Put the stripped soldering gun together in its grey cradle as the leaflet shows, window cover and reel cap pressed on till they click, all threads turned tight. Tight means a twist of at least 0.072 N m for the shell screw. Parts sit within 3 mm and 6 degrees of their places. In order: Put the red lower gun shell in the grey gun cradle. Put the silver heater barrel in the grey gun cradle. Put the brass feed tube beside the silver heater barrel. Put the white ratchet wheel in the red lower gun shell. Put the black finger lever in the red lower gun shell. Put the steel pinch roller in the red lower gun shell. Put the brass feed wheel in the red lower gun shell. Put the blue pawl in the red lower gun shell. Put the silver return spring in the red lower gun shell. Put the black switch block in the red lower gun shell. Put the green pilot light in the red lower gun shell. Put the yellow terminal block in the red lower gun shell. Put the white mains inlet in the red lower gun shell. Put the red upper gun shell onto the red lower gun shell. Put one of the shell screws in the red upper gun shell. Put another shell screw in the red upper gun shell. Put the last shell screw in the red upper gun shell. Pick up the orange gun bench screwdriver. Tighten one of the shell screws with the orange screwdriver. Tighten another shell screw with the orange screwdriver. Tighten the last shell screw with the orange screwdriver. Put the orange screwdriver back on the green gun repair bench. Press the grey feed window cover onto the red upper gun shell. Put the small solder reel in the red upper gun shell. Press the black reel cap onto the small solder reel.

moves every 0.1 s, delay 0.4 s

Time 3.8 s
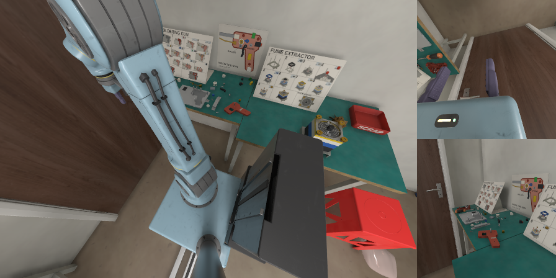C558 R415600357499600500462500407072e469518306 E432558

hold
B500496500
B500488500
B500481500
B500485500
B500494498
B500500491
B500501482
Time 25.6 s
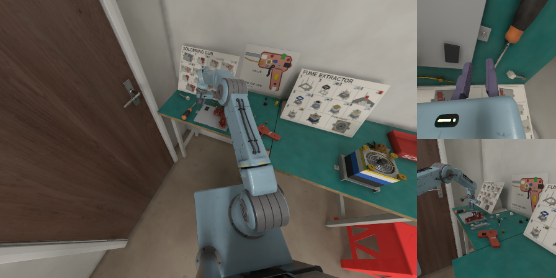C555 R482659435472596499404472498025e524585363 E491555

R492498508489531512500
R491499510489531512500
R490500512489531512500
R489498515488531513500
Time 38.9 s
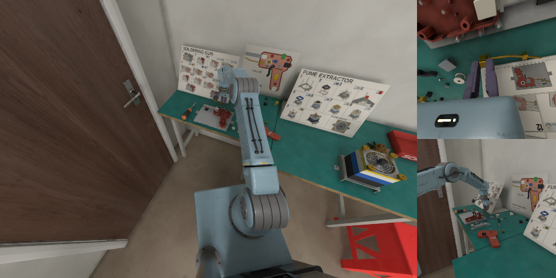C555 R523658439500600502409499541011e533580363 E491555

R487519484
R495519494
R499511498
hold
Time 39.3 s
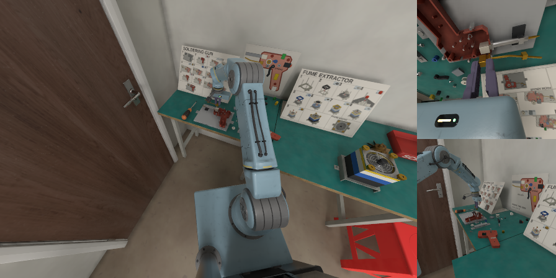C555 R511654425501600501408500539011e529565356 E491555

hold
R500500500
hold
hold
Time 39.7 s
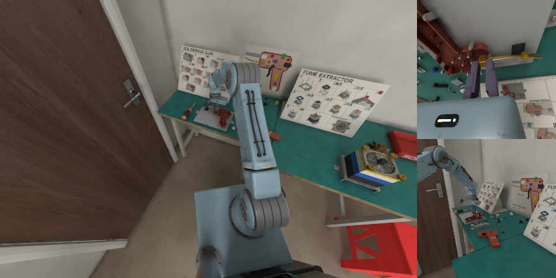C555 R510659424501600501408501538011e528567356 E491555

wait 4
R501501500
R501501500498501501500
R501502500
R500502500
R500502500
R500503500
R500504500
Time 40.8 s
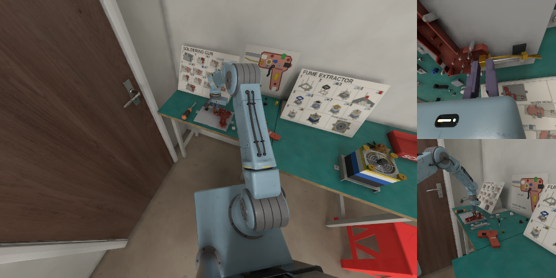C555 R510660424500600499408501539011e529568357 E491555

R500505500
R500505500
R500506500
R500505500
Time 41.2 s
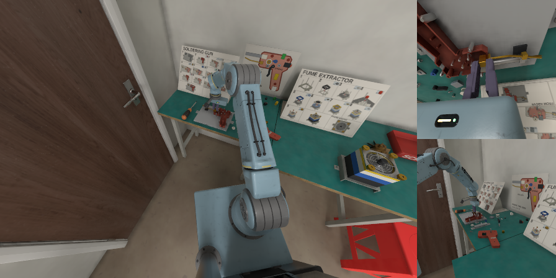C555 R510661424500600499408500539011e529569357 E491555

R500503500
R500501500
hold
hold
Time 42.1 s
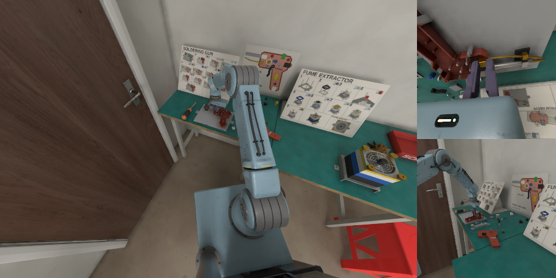C555 R510664424500600499408500539014e529570358 E491555

R499497500
R499494501
R499492501
R502488498501498500500
R505482493501495500500
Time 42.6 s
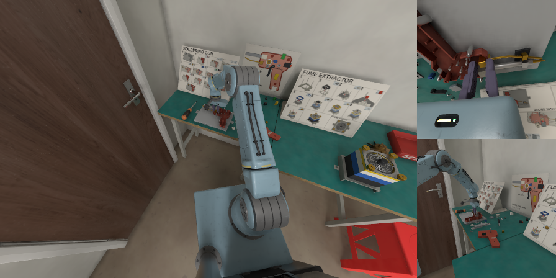C555 R510663424500600498408501539016e529570358 E491555

R514483482500489500514
R524492469500480500500
R531500460501474500500
R532503457501472501500
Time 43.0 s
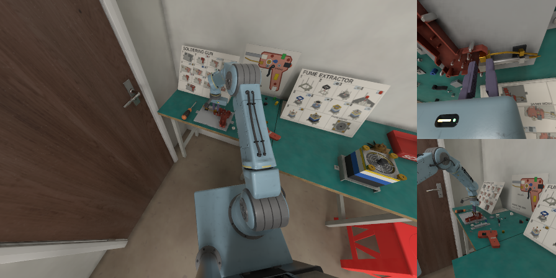C555 R511658422500600499407500536016e529566356 E491555

R531505458500472501500
R533508458501472500500
R528511463501476500500
R520515473500482500500
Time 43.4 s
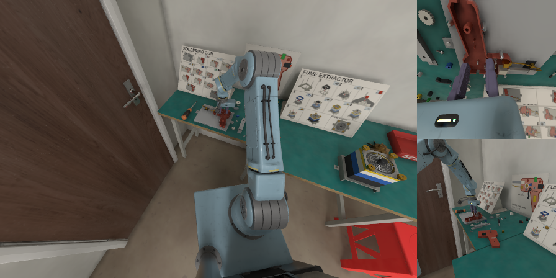C555 R523657407500600500400500501030e540553348 E491555

R512516484500489500500
R506512493
R501506498
hold
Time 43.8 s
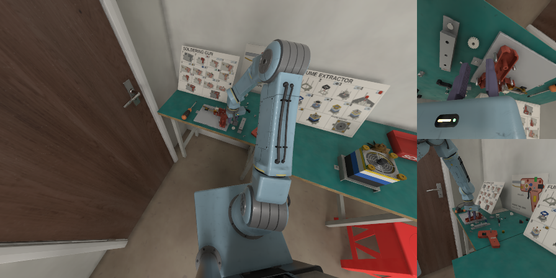C555 R535662391500600501406500466030e550548343 E491555

R500501501
hold
hold
hold
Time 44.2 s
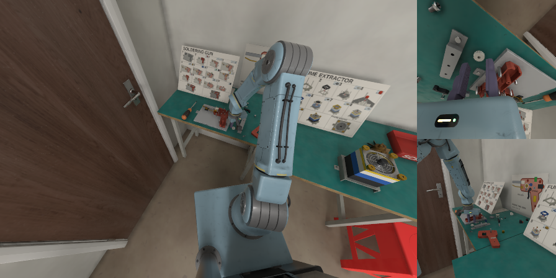C555 R536665389500600501407500463030e551549343 E491555

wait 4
R500507499
R501513499
R501513500
R502508501
hold
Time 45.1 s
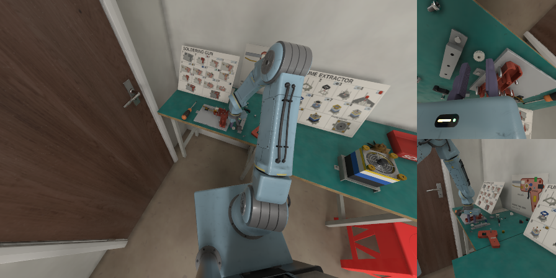C555 R536666390500600502407500463030e551550344 E491555

R501501500
R501500500500500499470
hold
hold
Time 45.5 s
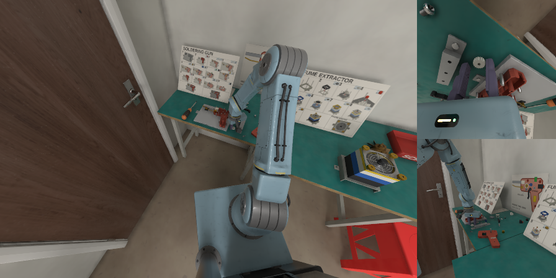C555 R537670390500600501407500463030e551552346 E491555

hold
hold
hold
hold
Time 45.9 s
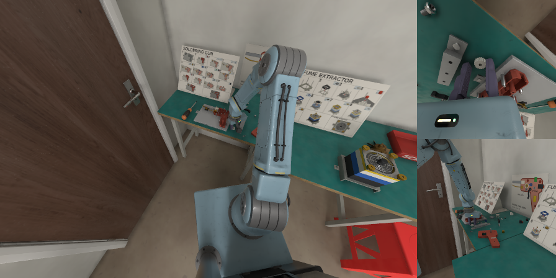C555 R537670390501600501407501463020e550552346 E491555

hold
R499486501
R497472504500501500500
R489468517500504500500
R480473532499507500500e493501502
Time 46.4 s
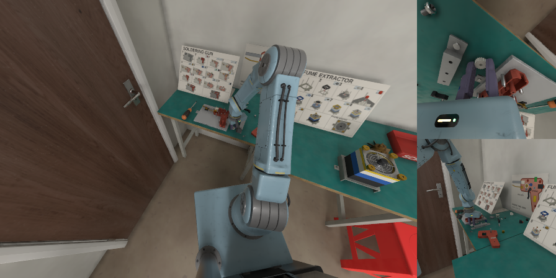C555 R537670390501600501407501463019e550552346 E491555

R473479541499509500500
R471484544500510500500
R470492545500510500500
R470498545500510500500
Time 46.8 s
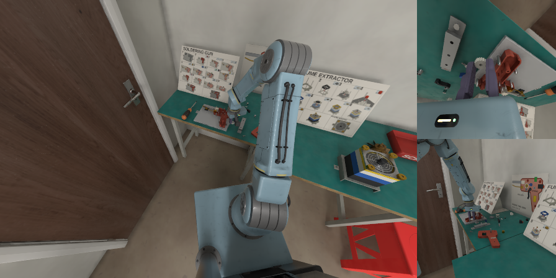C555 R532658397501600501405501468019e549549343 E491555

R478510534500508500500
R486519521501505500500
R495518509
R498511503501501500500
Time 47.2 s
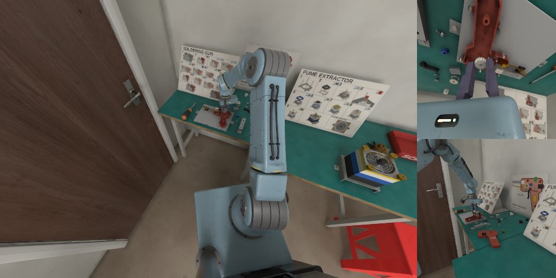C555 R520654416501600500402501482019e540558352 E491555

R500504500
hold
R501501500
hold
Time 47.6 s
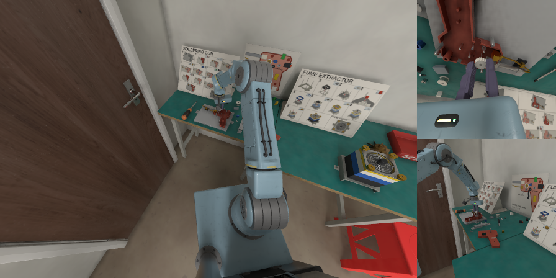C555 R516660422501600501401501487019e536566356 E491555

hold
hold
hold
hold
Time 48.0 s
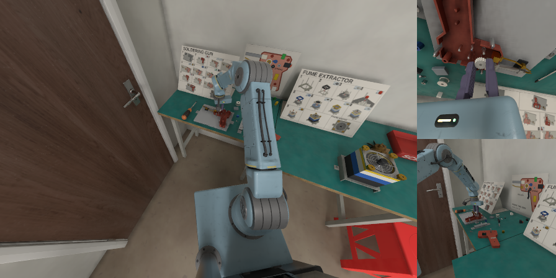C555 R516661422501600501401501488019e536566356 E491555

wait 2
R499501500501500500500
R499502500
R500503500
R500503500
R500503500
R500502500
R500502500
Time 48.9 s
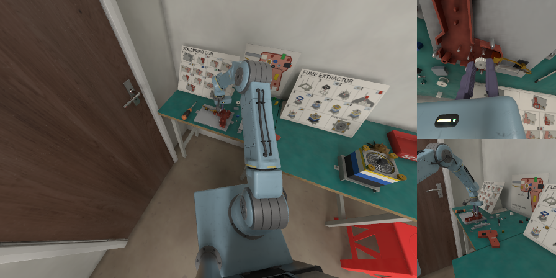C555 R516661422501600502401501487019e536566357 E491555

R500502500
hold
hold
hold
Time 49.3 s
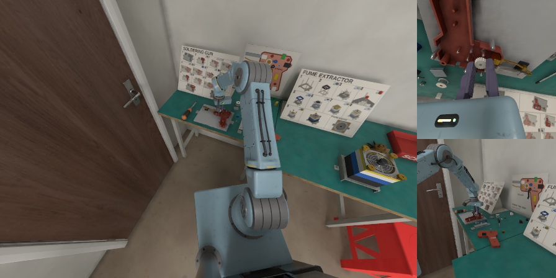C555 R516662422501600502401501487019e536567357 E491555

R500500500501500500510
R500500500501500500506
hold
hold
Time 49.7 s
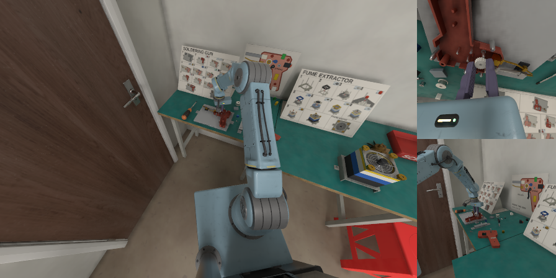C555 R516663422501600502401501488019e536567357 E491555

R500499500
R499497500
R499495500
R499492500
R505490500
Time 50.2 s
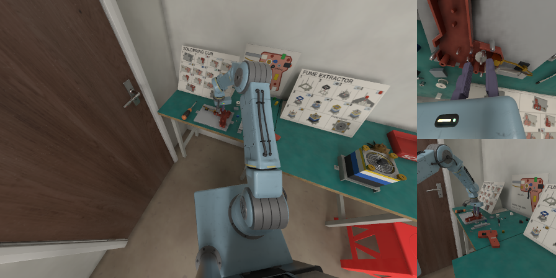C555 R516663422501600503401501488025e536566357 E491555

R516489501499499500500
R532492503
R546499505500498501500
R556504505500498501497
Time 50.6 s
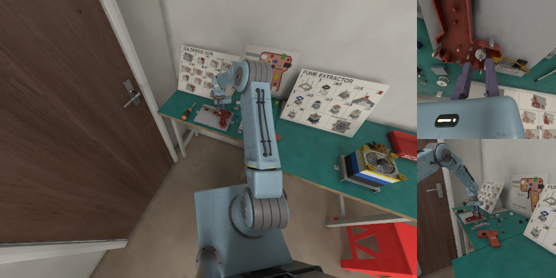C555 R516659422501600503401501487025e536565356 E491555

R558505505499498500500
R557504506499498500500
R559504506500498500500
R555506505500498500500
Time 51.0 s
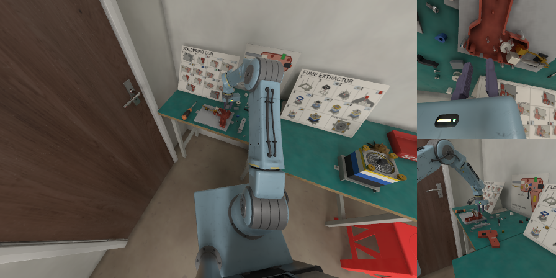C555 R535658424500600502401500485025e547564355 E491555

R549507504e529514501
R534507503499499500500e521512501
R516508501e510509502
R503507501
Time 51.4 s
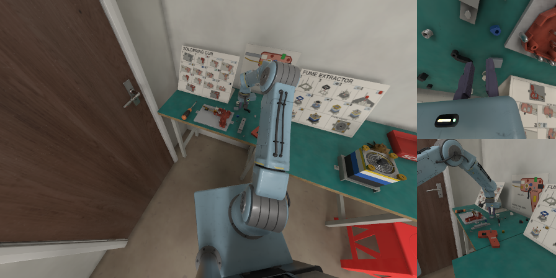C555 R559660426500600501402500482022e561568356 E491555

hold
R501501500
hold
hold
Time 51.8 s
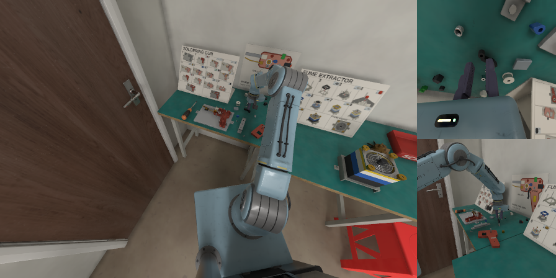C555 R568663427500600500402500481022e567572356 E491555

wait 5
R499507500
R499513501
R501513501
R503507500
R502504500
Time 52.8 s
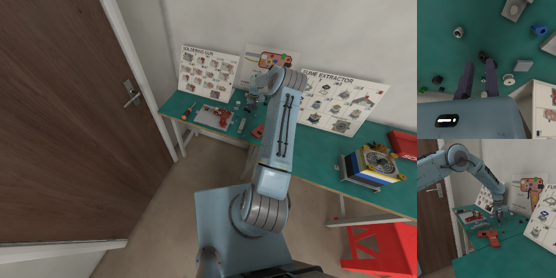C555 R568665427500600500402500481022e567573357 E491555

hold
hold
R501499500501500499488
hold
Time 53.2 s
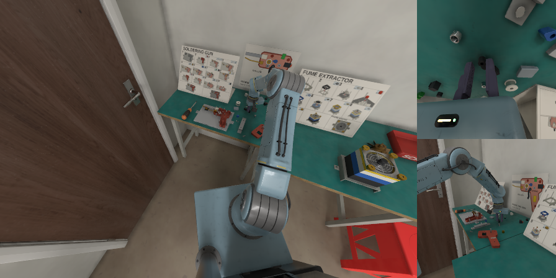C555 R569669427500600500402500481022e567576358 E491555

R500500500
hold
hold
hold
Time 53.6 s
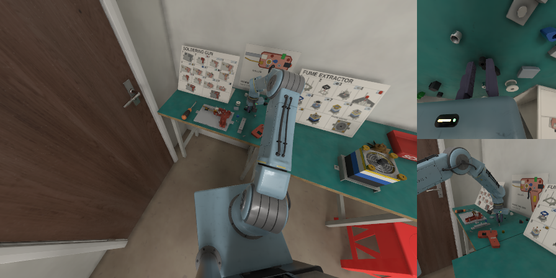C555 R569668427501600501402501481012e567575357 E491555

R497487500500497500500
R493474499500492500500
R483475496500482500500
R473485493499472500500
R468491493499467500500
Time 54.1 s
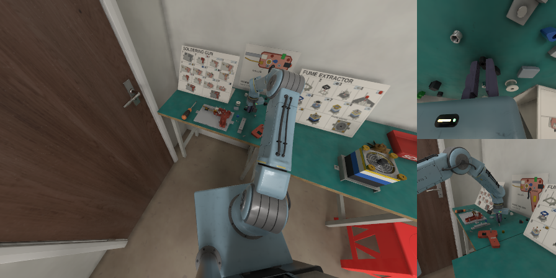C555 R569667427501600501402501479013e567574357 E491555

R468492492500466500500
R468493492500465501500
R468494492500465501500
R468496493500466500500
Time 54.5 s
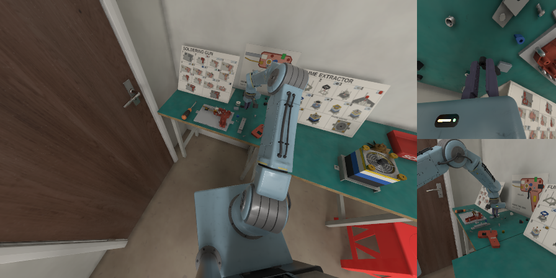C555 R559659425501600501416501446013e564567354 E491555

R468496493500467500500
R468497492500466500500
R468497492500466500500e496498500
R468498492500466500500
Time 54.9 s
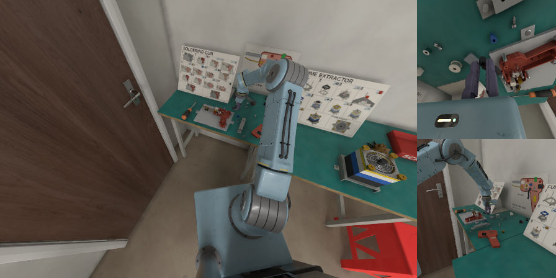C555 R545656421500600501455501411013e561564353 E491555

R470501493500467500500
R472506493500471501500
R478511494500478501500
R489512497500488500500
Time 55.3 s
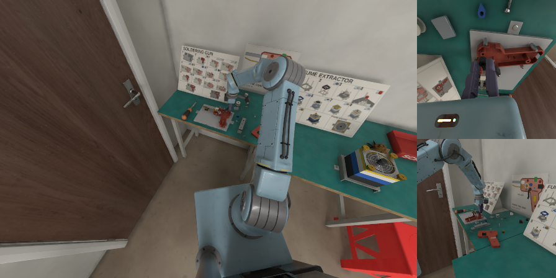C555 R531655418501600501504501400013e558563353 E491555

R496509499
R500506500
hold
hold
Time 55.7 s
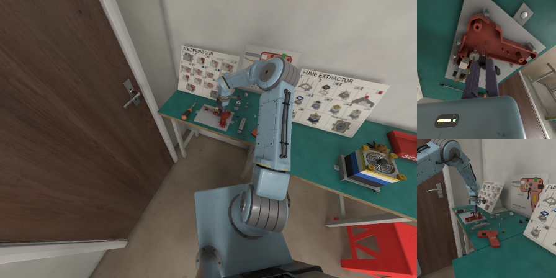C555 R522659415500600501537501407013e555565355 E491555

hold
hold
hold
hold
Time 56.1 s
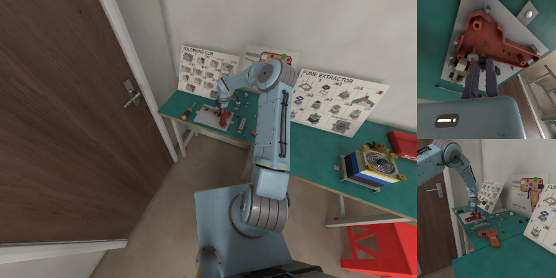C555 R522661416500600501537501407013e555566355 E491555

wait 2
R501501500
hold
R501502500
R500502500
R500503500
R500503500
R500503500
R500504500
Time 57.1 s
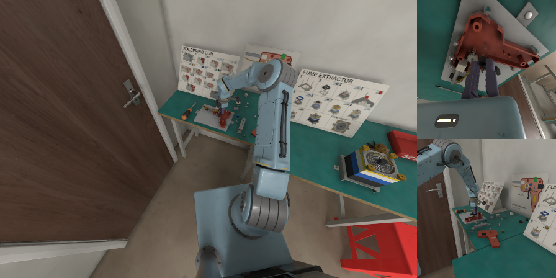C555 R522661416500600501537501407013e556567356 E491555

R500505500
R500505500
hold
R500502500
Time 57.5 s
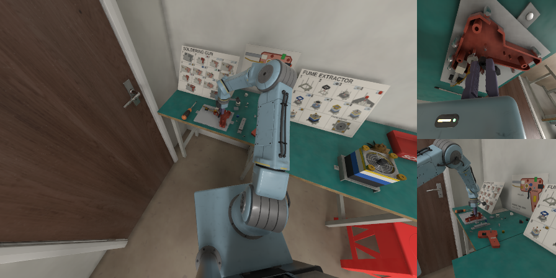C555 R522662416500600501537501407013e555567356 E491555

hold
hold
hold
R500499500500501500504
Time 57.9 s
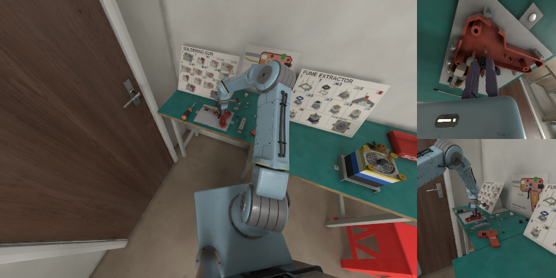C555 R522664416500600501537501407013e555568357 E491555

hold
R500499499
R501498499
R501495499
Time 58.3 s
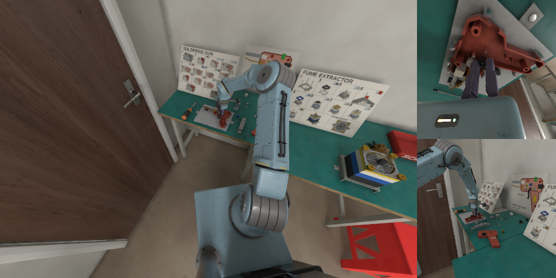C555 R522664416500600501537501407013e555568357 E491555

R500492500
R505490503
R516488509
R530492518
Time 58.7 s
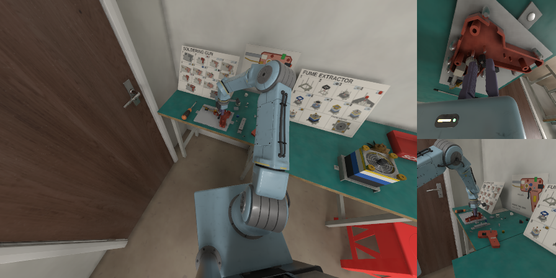C555 R522664415500600501536501407017e556567356 E491555

R542498526
R550503530500499500505
R553504531
R554504532
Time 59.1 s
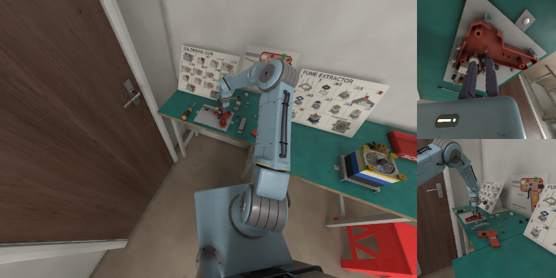C555 R527659418500600501537501407017e559567355 E491555

R554504532
R549504529
R541504524
R534504521
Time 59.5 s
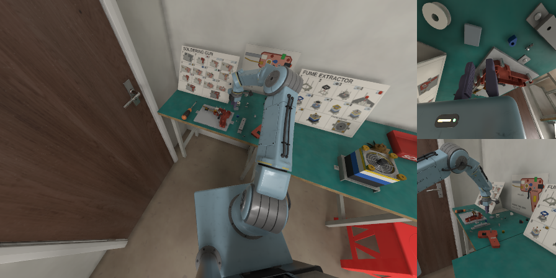C555 R548660431500600501537501407022e567578359 E491555

R521507513
R508510505
R501507501
hold
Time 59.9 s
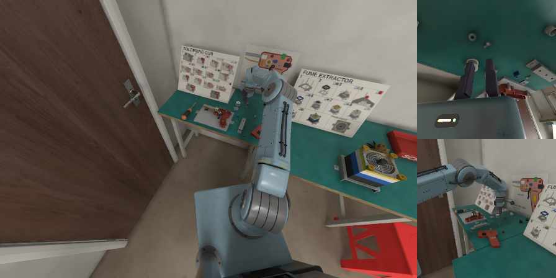C555 R568661443500600501537501407022e568594364 E491555

R500501500
hold
hold
hold
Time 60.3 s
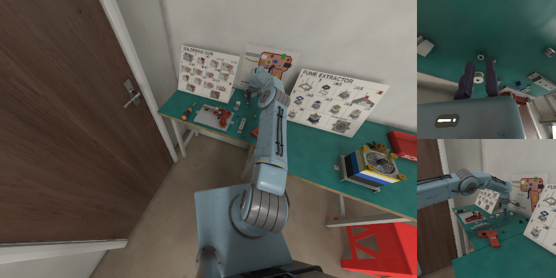C555 R572664445500600501537501407022e568598365 E491555

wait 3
R500507501
R499513501
R499513502
R499507502
R499503502
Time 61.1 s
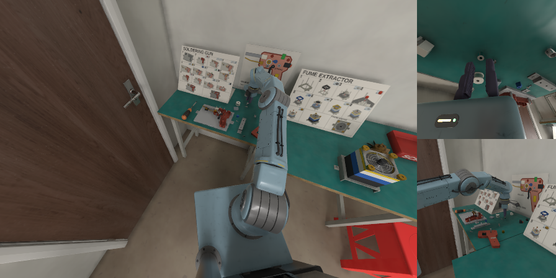C555 R572665445500600501537501407022e568599365 E491555

hold
R500500501
hold
R500500500500500500478
